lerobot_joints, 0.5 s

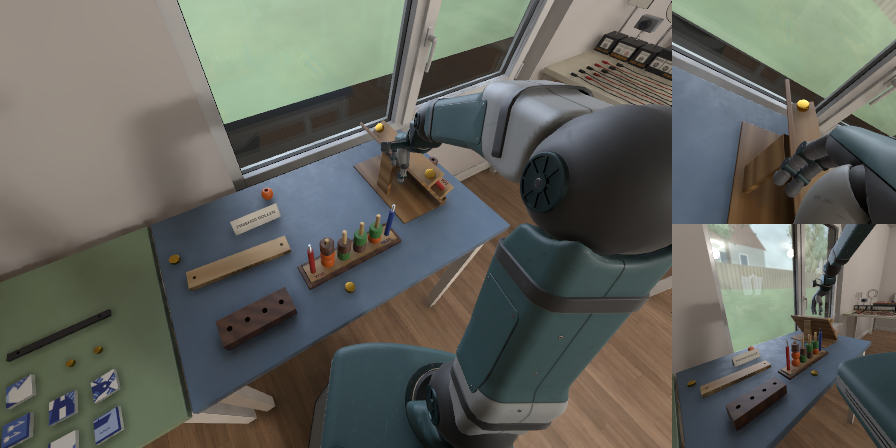R joints -8 13 111 23 1, 580 90 1015, -7 0 -100, 99 13 -7, 52, tips 15 13 124, 24 80 125, 6 80 125. Torso joints 588. Base. Camera 12 183 1530, 58 8 -81, 13 -99 0
{"j1.pos": -8.2, "j2.pos": 12.8, "j3.pos": 110.7, "j4.pos": 23.3, "j5.pos": 0.7, "grip.pos": 54, "thumb_x.pos": 15.1, "thumb_y.pos": 13.1, "thumb_z.pos": 124.4, "index_x.pos": 23.9, "index_y.pos": 80.3, "index_z.pos": 125.0, "middle_x.pos": 6.2, "middle_y.pos": 80.4, "middle_z.pos": 125.3, "t1.pos": 588.1, "forward.pos": 0.0, "left.pos": 0.0, "turn_left.pos": 0.0}

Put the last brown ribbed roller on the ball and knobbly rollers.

{"j1.pos": 0.9, "j2.pos": 28.5, "j3.pos": 88.1, "j4.pos": 32.0, "j5.pos": 0.4, "grip.pos": 54, "thumb_x.pos": 15.2, "thumb_y.pos": 13.2, "thumb_z.pos": 124.4, "index_x.pos": 24.0, "index_y.pos": 80.6, "index_z.pos": 125.1, "middle_x.pos": 6.2, "middle_y.pos": 80.6, "middle_z.pos": 125.3, "t1.pos": 588.1, "forward.pos": 0.1, "left.pos": 0.0, "turn_left.pos": 0.0}
